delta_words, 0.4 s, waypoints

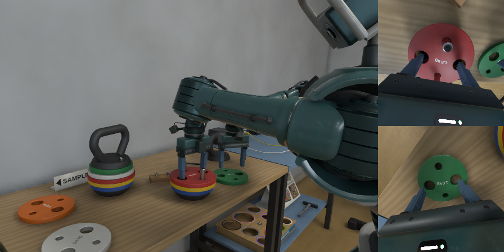R 176 353 1022, 0 100 0, -95 0 -31, 80. L 23 332 878, 0 100 1, 75 -1 66, 84. Base. Camera 412, 1 20 98, 100 -3 0

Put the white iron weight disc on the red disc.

R right 0 L left 40 up 32 near 43 ccw 6 B500500500
